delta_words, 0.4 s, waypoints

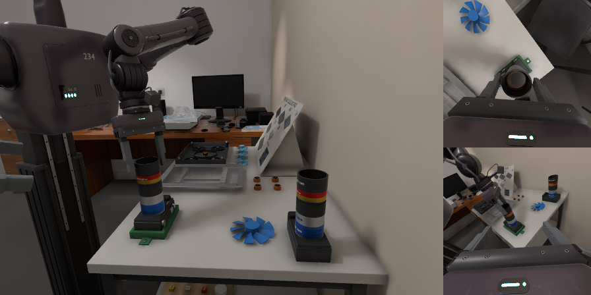R -310 111 349, 65 35 67, 64 22 -74, 110. L -188 193 566, 13 97 -18, -77 -2 -64, 69. Base. Camera 1166, -1 27 96, 100 4 0

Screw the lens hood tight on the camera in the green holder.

R right 0 tipaway 0 L right 1 down 1 away 1 tipaway 9 ccw 14 tipleft 8 B500500500
